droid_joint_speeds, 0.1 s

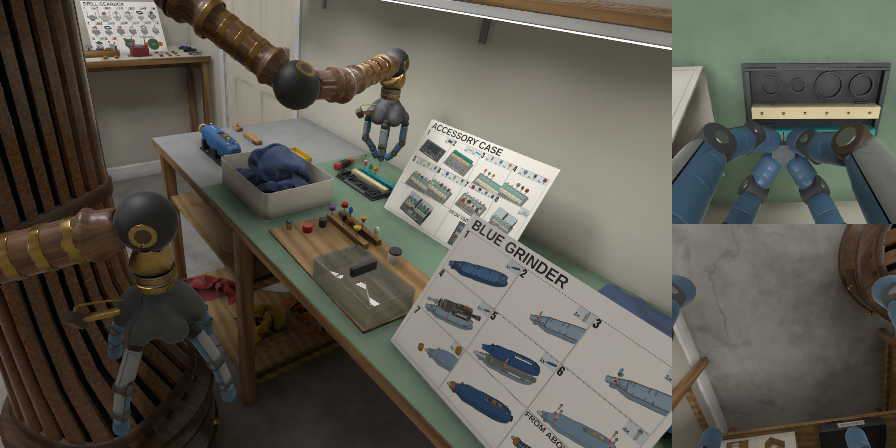R joints 86 37 -104 118 37 -104 -58, 503 -303 57, 0 0 -100, 0 100 0, 195, tips 0 -110 179, 109 0 179, 0 109 179, -109 0 179. L joints -4 59 81 83 -58 -95 -67, 605 644 128, -1 -1 -100, -99 -15 1, 16, tips 0 17 179, 18 0 178, 0 -18 179, -18 0 178. Torso joints 455. Base. Camera 903 -734 663, -26 83 -50, 94 34 7

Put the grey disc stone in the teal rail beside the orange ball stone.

[0.00, 0.00, 0.00, 0.00, 0.00, 0.00, 0.00, 0.00, 0.000, 0.000, 0.000, 0.000, 0.000, 0.000, 0.000, 0.000, 0.000, 0.000, 0.000, 0.000, 0.33, -0.02, -0.03, -0.40, 0.04, 0.19, 0.02, 1.00, 0.000, 0.000, 0.000, 0.000, 0.000, 0.000, 0.000, 0.000, 0.000, 0.000, 0.000, 0.000, 0.001, 0.000, 0.000, 0.00]
